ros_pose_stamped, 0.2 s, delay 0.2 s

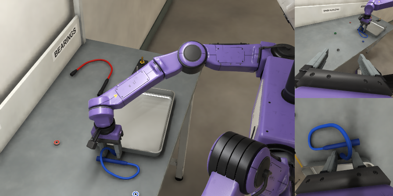R 568 16 871, -14 0 -99, 99 2 -14, 42. L 356 498 1067, 63 -57 -53, -69 -72 -4, 94. Base. Camera 228 862 1985, 18 -71 -68, -96 -27 2
right_pose: {position: {x: 0.5682, y: 0.0163, z: 0.8714}, orientation: {x: -0.698, y: -0.713, z: 0.049, w: 0.048}}
right_gripper: {position: 0.0420}
left_pose: {position: {x: 0.3556, y: 0.4984, z: 1.0668}, orientation: {x: 0.807, y: -0.335, z: 0.457, w: 0.165}}
left_gripper: {position: 0.0940}
base: {forward: 0.0000, left: 0.0000, turn_left: 0.000}

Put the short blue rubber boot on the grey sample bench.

right_pose: {position: {x: 0.5749, y: 0.0068, z: 0.9437}, orientation: {x: -0.702, y: -0.709, z: 0.014, w: 0.068}}
right_gripper: {position: 0.0418}
left_pose: {position: {x: 0.3554, y: 0.4982, z: 1.0670}, orientation: {x: 0.807, y: -0.335, z: 0.457, w: 0.165}}
